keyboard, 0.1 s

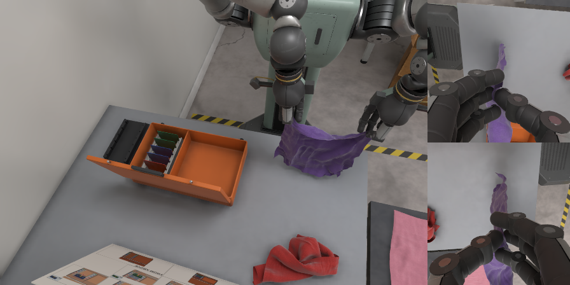R 151 632 490, 14 99 -4, 29 0 96, 0, tips 0 -4 143, 23 1 144, 0 12 148, -23 1 144. L 345 633 432, -13 99 5, -29 1 -96, 0, tips 0 4 142, 23 -4 144, 0 -11 147, -23 -3 144. Base. Camera 896, -7 83 55, 100 9 0

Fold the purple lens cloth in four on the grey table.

R> d1 r1 w2 L> d1 r1 w3 B -20 0 0.0
